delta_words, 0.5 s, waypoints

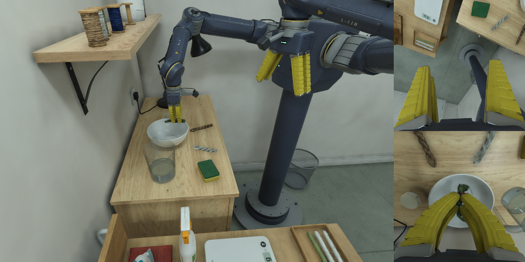R -104 501 828, 1 100 0, -5 0 -100, 0. L 243 237 572, 0 100 0, -54 0 84, 110. Camera 625, -1 56 83, 100 2 0

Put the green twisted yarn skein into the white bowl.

R left 44 down 6 near 9 tipaway 0 L tipaway 0
